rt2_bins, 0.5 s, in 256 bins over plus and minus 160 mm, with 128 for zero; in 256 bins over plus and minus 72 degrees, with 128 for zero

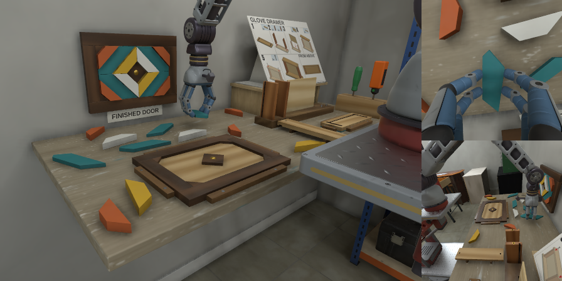R 885 -40 55, 1 0 -100, 15 99 0, 35, tips 18 -22 147, 18 28 147, -18 25 147, -18 -25 147. Camera 158 526 287, 71 -62 -34, -64 -76 4

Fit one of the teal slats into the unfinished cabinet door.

0 33 163 129 128 129 179 217 128 132 127 128 122 126 128 122 126 128 134 126
